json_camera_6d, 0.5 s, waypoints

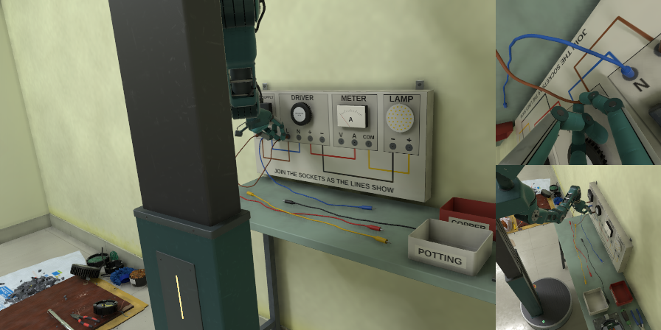R 113 -95 1520, 66 54 52, 32 -83 46, 17, tips 0 30 106, 9 5 153, -9 5 153. Base. Camera 1357, -9 -96 -26
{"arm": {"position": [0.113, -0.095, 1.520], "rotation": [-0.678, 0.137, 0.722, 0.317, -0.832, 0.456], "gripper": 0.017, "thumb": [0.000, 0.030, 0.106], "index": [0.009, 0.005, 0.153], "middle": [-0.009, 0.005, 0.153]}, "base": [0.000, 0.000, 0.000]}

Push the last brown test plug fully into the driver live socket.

{"arm": {"position": [0.126, -0.100, 1.533], "rotation": [-0.677, 0.134, 0.724, 0.315, -0.836, 0.450], "gripper": 0.016, "thumb": [0.000, 0.029, 0.106], "index": [-0.009, -0.005, 0.140], "middle": [0.008, -0.005, 0.141]}, "base": [0.000, 0.000, 0.000]}
